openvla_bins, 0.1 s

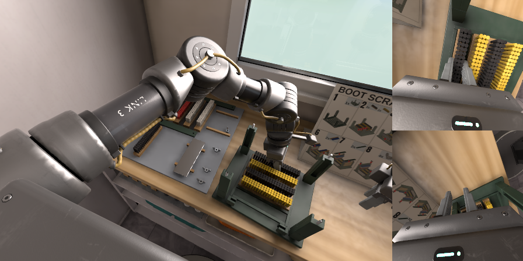R 450 180 485, 0 66 75, -75 50 -44, 28. L 291 123 658, 25 74 62, -52 64 -56, 20. Base. Camera 630, 0 -66 -76

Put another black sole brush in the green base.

128 128 128 128 128 128 65 128 128 128 128 128 128 0 128 128 128
